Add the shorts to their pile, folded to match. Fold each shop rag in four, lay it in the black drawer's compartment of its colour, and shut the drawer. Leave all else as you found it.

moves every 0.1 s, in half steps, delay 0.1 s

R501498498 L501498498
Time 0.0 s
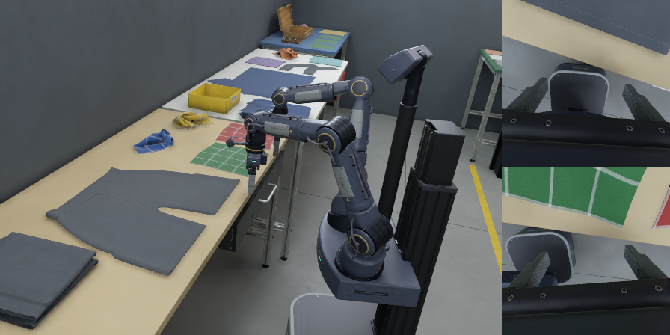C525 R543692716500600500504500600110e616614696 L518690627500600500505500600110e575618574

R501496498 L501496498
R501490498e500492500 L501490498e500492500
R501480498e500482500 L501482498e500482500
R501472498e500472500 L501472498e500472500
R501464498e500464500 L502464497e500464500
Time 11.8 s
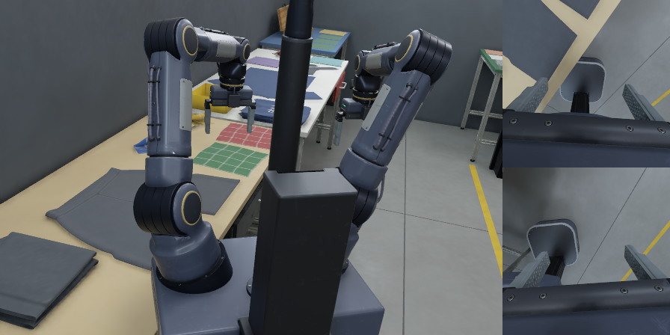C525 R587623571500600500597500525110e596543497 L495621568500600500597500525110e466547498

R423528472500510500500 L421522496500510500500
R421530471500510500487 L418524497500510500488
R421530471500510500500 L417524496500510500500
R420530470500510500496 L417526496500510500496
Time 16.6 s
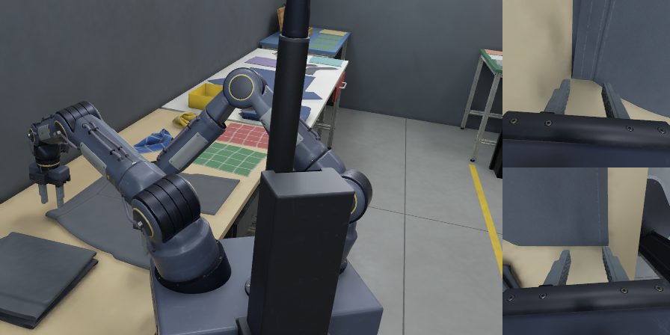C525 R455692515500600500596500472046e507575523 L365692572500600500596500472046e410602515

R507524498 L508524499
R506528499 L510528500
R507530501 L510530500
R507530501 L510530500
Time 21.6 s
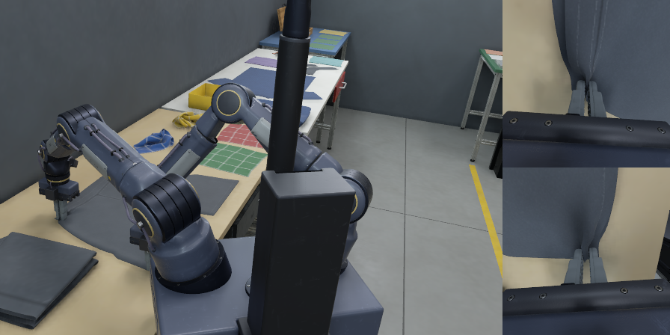C525 R453704516501600501596500472008e501584522 L371704571500600501596501472005e411604517

R502492504496500502500 L507500498497500500500
R502480507492500504500 L507494498495500503500
R504466511489500504500 L506488499495502506500
R506454512488500506495 L504480501494500508500
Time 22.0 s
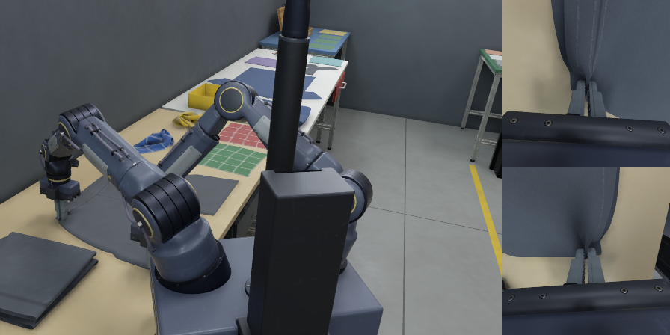C525 R453702517499600497596500472004e503583525 L371703571498600498596501472005e412604517

R507448513486500504500 L503476502493500509500
R508448516486500504500 L505474504491500511500
R506448518483500505500 L503476502491500511500
R506450518483500505500 L505476504493500509500
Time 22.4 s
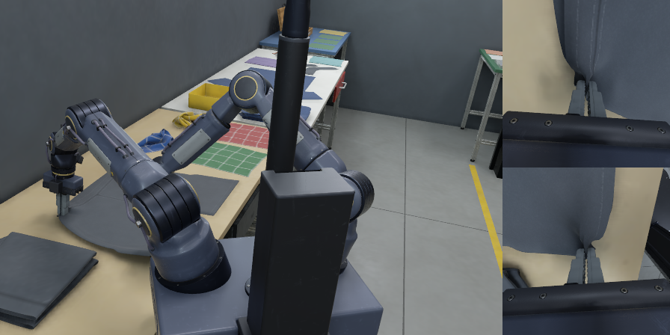C525 R454690521495599486596500472003e513578535 L372699572491599492596507472005e416600520

R508454522483500505500 L502478504493500509500
R510454526483500505500 L503478505494500511500
R511458531483500505500 L503480502493498512500
R511462534483500505500 L505480504493498512500
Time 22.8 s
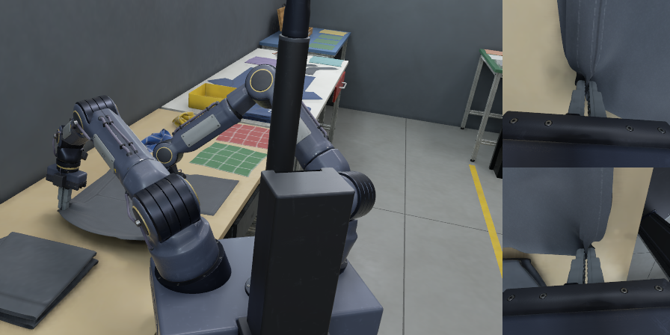C525 R455682525493597476596500472003e520577541 L372695573485598488595511471005e419599522

R513464536482500506500e545516546 L503482505491498511500
R513464538482500506500e546520544 L503484505491498511500
R513464538482500506500 L503484505494498511500
R511464537482500504500 L505484504494498511500
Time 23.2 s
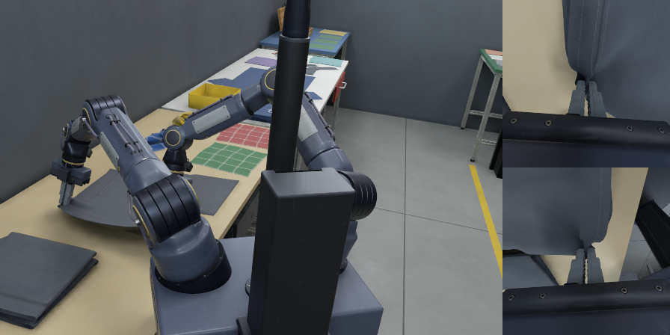C525 R457674534488592462596501471003e532580551 L372692575477596482595518472005e424599526

R513464536482500504500 L503482502494498511500
R513464538482500506500 L503484505493498512500
R513464538482500506500 L503482505493498512500
R513464538483500505500 L503484505493498509500
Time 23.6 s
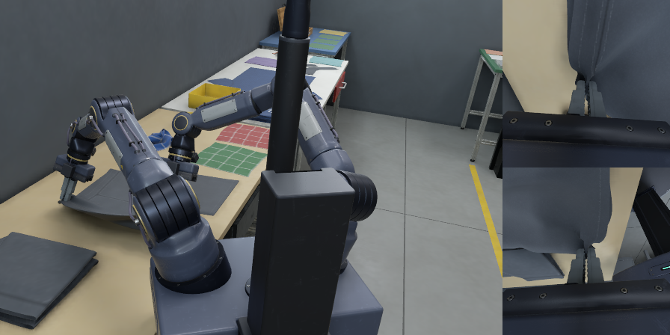C525 R459667541485587452596501471003e537582555 L373689576471593478594523473005e426599528

R512466533483500505500 L503486502493498509500
R512468530486500504500 L503486502495498509500
R510476526488500503500 L506488502495500509500
R508482516490500503500 L504490501495500506500
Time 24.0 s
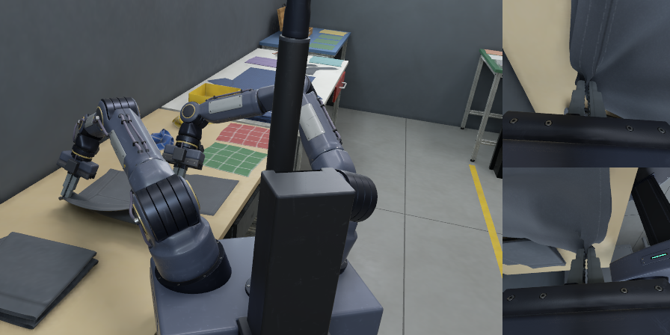C525 R461661548483581443596500471003e542585559 L373686577466590473592527473004e429601530

R504490508
L501496498
hold
hold
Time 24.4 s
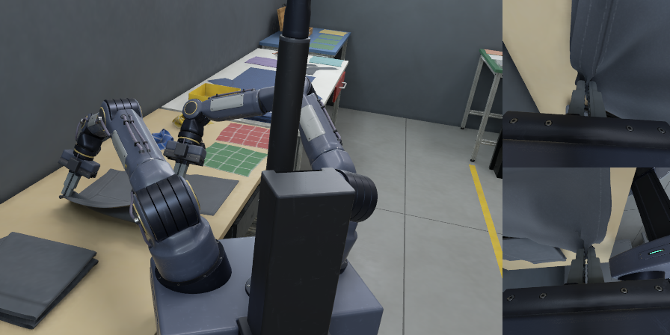C525 R462659550482578441596500471003e542587560 L373686577464589471592528473004e431602531

hold
hold
hold
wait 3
B505497500
